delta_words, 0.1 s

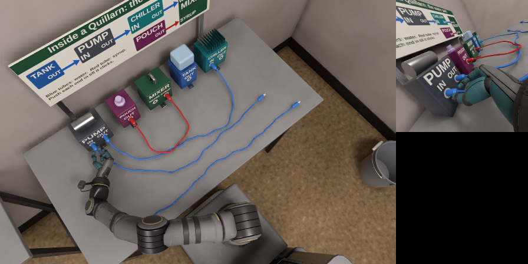R -368 1086 325, -60 21 77, 79 0 62, 7, tips 13 25 104, 13 53 105, 5 37 61. Base. Camera 1139, 2 94 35, 100 -2 0

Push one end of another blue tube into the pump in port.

R down 1 open 2t500499500i500501500m500500503 B500500500
